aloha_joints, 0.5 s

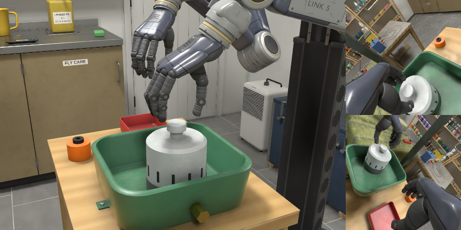R joints -48 43 58 112 -20 -100 -37, 490 -154 202, 0 0 -100, 97 23 0, 70, tips 15 5 124, 21 89 125, 4 90 125, -12 90 122, -27 89 109. L joints 18 67 -60 65 55 -67 0, 641 48 188, 0 0 -100, -80 59 0, 51, tips 15 -14 124, 21 -79 126, 4 -80 125, -12 -80 122, -28 -82 110. Torso joints 640. Base. Camera 1094 458 415, -68 -64 -36, -68 73 0
[0.316, 1.163, -1.054, 1.138, 0.962, -1.170, -0.002, 0.53, 0.015, -0.014, 0.124, 0.021, -0.079, 0.126, 0.004, -0.080, 0.125, -0.012, -0.080, 0.122, -0.028, -0.082, 0.110, -0.834, 0.758, 1.005, 1.958, -0.355, -1.743, -0.638, 0.73, 0.015, 0.005, 0.124, 0.021, 0.089, 0.125, 0.004, 0.090, 0.125, -0.012, 0.090, 0.122, -0.027, 0.089, 0.109, 0.640, 0.000, 0.000, 0.000]

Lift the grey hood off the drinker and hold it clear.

[0.319, 1.115, -1.085, 1.114, 0.944, -1.104, -0.018, 0.41, 0.015, -0.019, 0.124, 0.021, -0.075, 0.125, 0.004, -0.075, 0.125, -0.012, -0.076, 0.122, -0.028, -0.079, 0.110, -0.833, 0.758, 1.004, 1.958, -0.355, -1.743, -0.638, 0.73, 0.015, 0.004, 0.124, 0.021, 0.090, 0.125, 0.004, 0.089, 0.125, -0.012, 0.090, 0.122, -0.028, 0.092, 0.108, 0.640, 0.000, 0.000, 0.000]
